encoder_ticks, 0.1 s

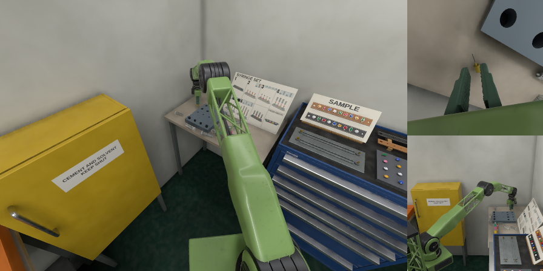R joints -7 67 50 0 63 -83, 1138 133 20, 1 0 -100, -100 1 -1, 20. Torso joints 616. Base. Head -5 44. Camera 22 187 741, 72 -6 -69, -9 -100 0
1967,2807,2618,2046,2760,1109,20,616,0,0,2048,1989,2549

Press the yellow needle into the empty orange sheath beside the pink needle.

1965,2797,2633,2038,2739,1263,20,616,0,0,2048,1989,2549
